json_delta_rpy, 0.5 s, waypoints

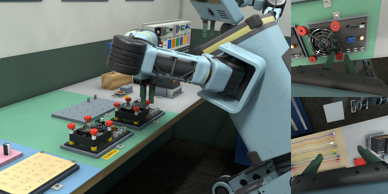R 376 -480 273, 0 0 -100, 0 100 0, 110. L 381 195 80, 0 0 -100, -35 -94 0, 30. Base. Camera -185 1335 470, 43 -86 -28, -89 -46 4

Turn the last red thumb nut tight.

{"right": {"position": {"x": -0.1, "y": -0.1, "z": -0.2}}, "left": {"position": {"x": -0.1, "y": -0.1, "z": -0.1}, "rotation": {"roll": 0.0, "pitch": 0.0, "yaw": 69.0}}}
